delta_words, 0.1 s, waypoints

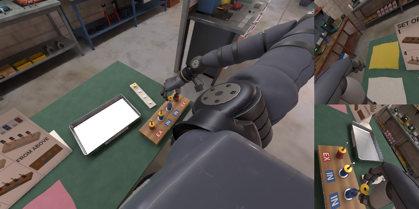R 71 534 418, 0 100 2, -100 1 -7, 22, tips 15 27 125, 24 63 125, 6 65 126, -10 43 57, -22 42 51. L -605 335 -295, 0 100 0, 100 0 -9, 96, tips 15 12 123, 21 -106 124, 4 -106 125, -13 -107 122, -28 -104 102. Base. Head -50 55. Camera 676, 0 82 57, 100 0 0

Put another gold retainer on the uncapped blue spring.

R down 2 close 15t500508499i499496498m501497499r500499501l501499501 L right 0 cw 1 B500500500
